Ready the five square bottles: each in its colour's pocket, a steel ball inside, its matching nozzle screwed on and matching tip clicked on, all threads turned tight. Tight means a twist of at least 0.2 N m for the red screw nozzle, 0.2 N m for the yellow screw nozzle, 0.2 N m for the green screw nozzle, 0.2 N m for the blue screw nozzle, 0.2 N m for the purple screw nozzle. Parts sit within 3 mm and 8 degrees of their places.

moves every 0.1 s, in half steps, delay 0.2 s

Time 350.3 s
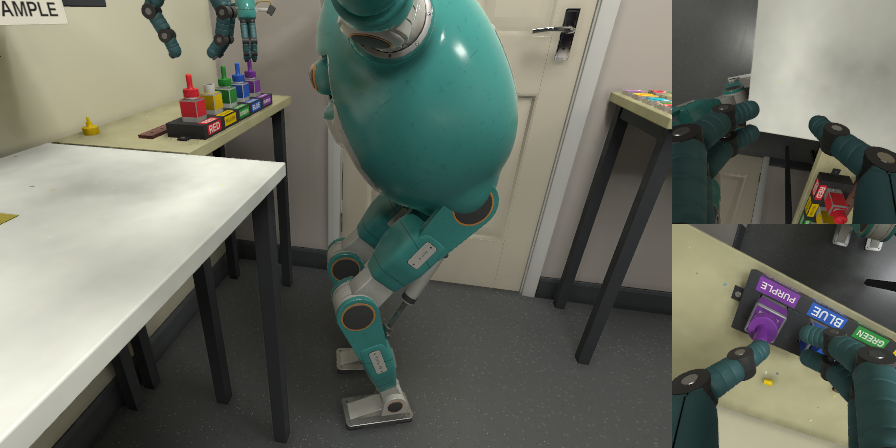C527 R438524568499600501526501404025t500480644i512521647m488521646e499471610 L450508406500600500400500508042t500530646i512471647m488471646e489467345

Rt500495504
Rt500495505
Rt500494505
Rt500493505
hold
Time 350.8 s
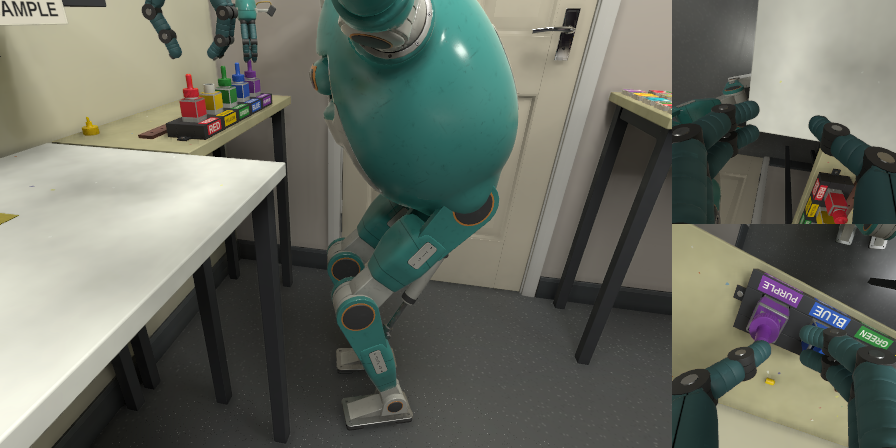C527 R438524568498600502526503404024t500480643i512521647m488521646e499470610 L450508406500600500400500508042t500530646i512471647m488471646e489467345

Rt500493504
hold
Rt500493503
Rt500492503
hold
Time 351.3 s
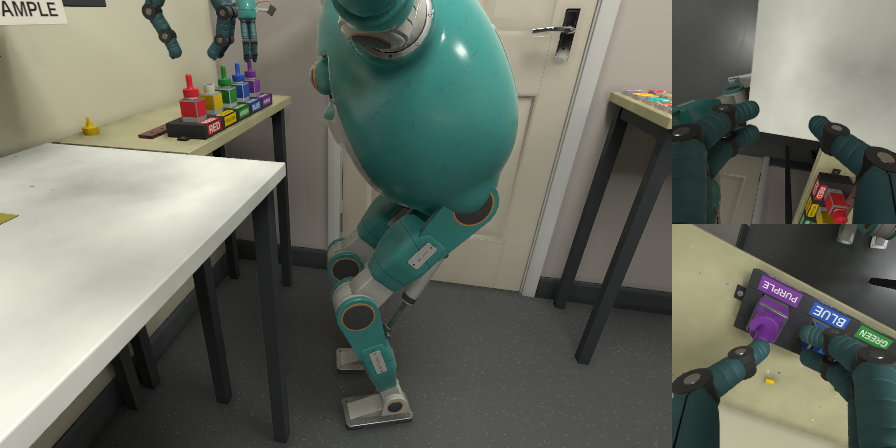C527 R438524568498600503526503404025t500479645i512521647m488521646e499470610 L450508406500600500400500508042t500530646i512471647m488471646e489467345

hold
Rt500492504
hold
hold
hold
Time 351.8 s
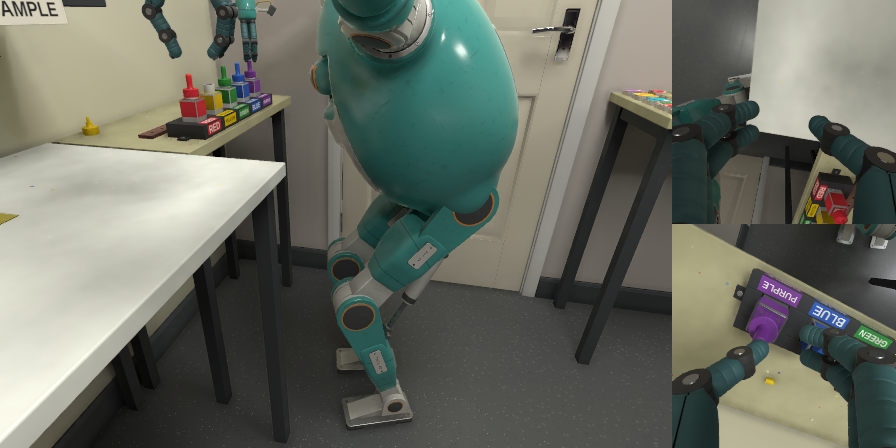C527 R438524568498600503526503404026t500478645i512521647m488521646e499471610 L450508406500600500400500508042t500530646i512471647m488471646e489467345

Rt500491503
hold
hold
hold
R501526502t500491503i500501500m500501500
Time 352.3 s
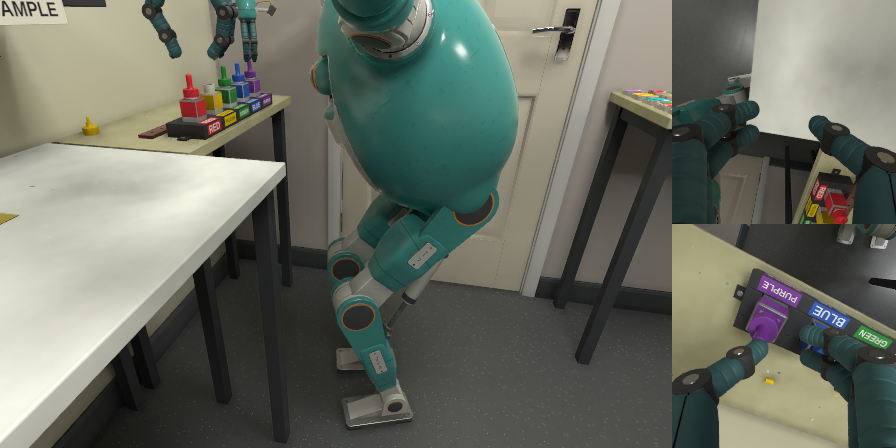C527 R438524568498600503526503404027t500478646i512521647m488521646e499471610 L450508406500600500400500508042t500530646i512471647m488471646e489467345

R501510502t500482502i500509500m500510500
R501494502t500479502i500510500m500510500
R499490502t500481501
R496492499t500492500
R486494485498500501500t500506499
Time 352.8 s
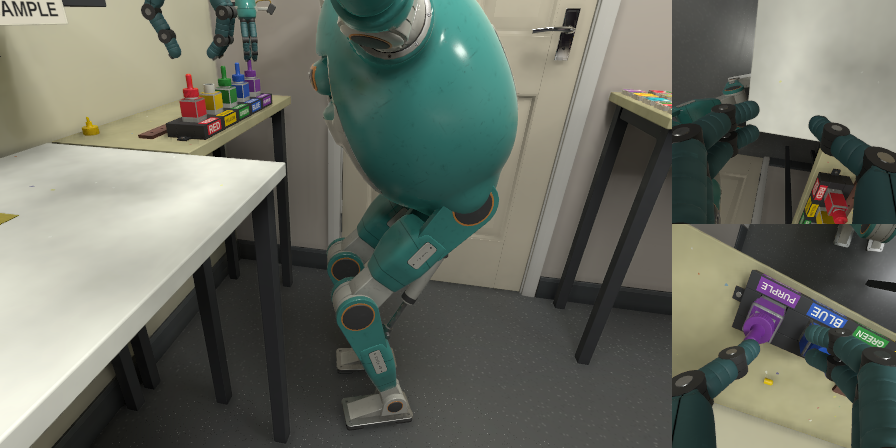C527 R438523568499600502527502404039t500470646i512526647m488526647e499471610 L450508406500600500400500508042t500530646i512471647m488471646e489467345

R469496471t500510498
R449498452
R433502435t500505499
R424508427499500502500t500502500
R424512426e396514462
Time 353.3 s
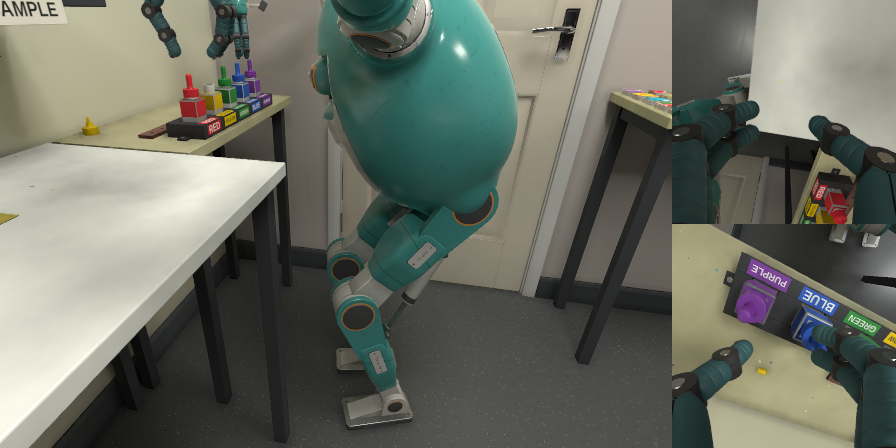C527 R431521562500600500527500404049t500465646i512531647m488531647e488472609 L450508406500600500400500508042t500530646i512471647m488471646e489467345

R424518426e400512453
R424524426e407512447
R424530426499500502500e414520445
R424530426499498504500
R424530426
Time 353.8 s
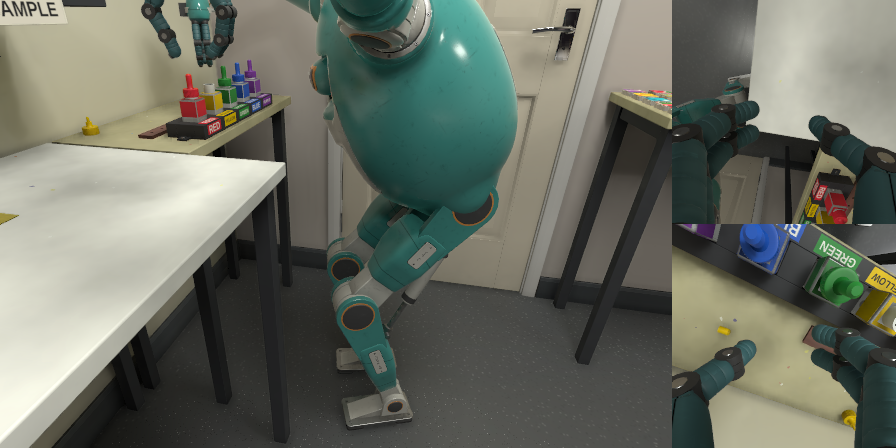C527 R410526542500600499527500404047t500467646i512531647m488531647e459476597 L449508406500600500400500508042t500530646i512471647m488471646e489467345

R424530426499500502500
R422530426
R424528427499500504500
R424528427
R424528426
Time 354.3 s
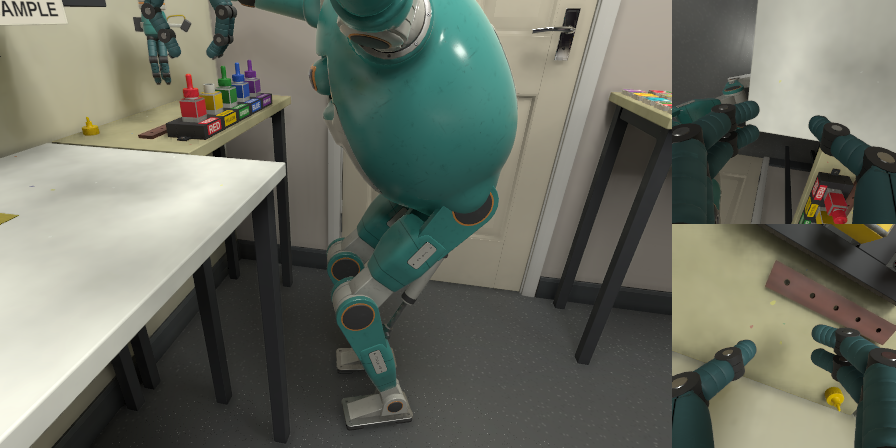C527 R388534521498600499527499404047t500467646i512531647m488531647e438483577 L449508406500600500400500508042t500530646i512471647m488471646e489467345

R424528426
R424528427499500502500
R428528433
R435524437499500504500
R449516452
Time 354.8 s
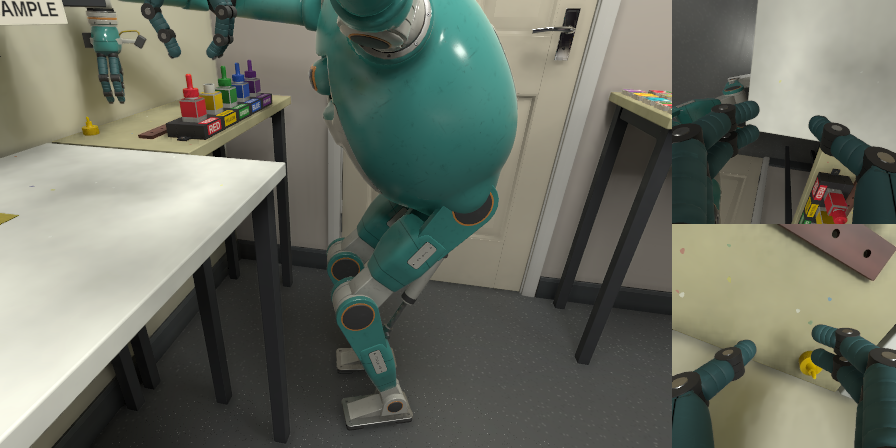C527 R369541503497600499527499404047t500467646i512531647m488531647e425488550 L449508406500600500400500508042t500530646i512471647m488471646e489467345

R467510470
R482506486
R493502496
hold
hold
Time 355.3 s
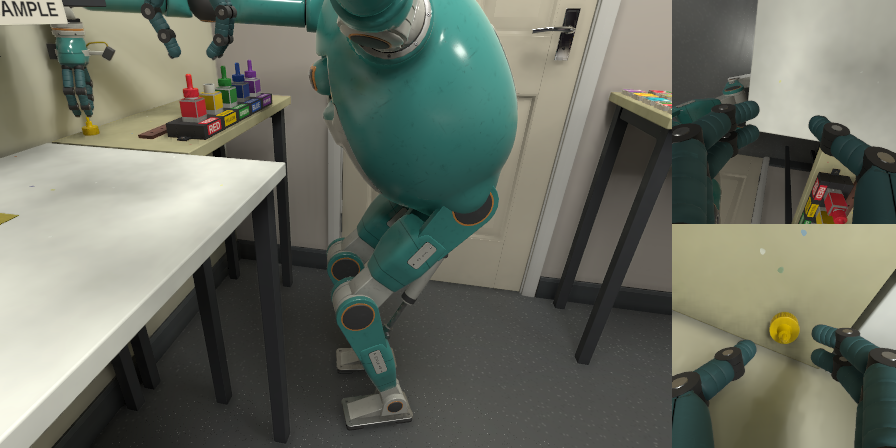C527 R355546490496600498527499404047t500467646i512531647m488531647e424491525 L449508406500600500400500508042t500530646i512471647m488471646e489467345

R500526500t500503500i500497500m500498500
R500550500t500505500i500495500m500495500
R500552500t500505500i500495500
R500540500t500505500i500495500m500495500
R500524500t500505500i500495500m500495500
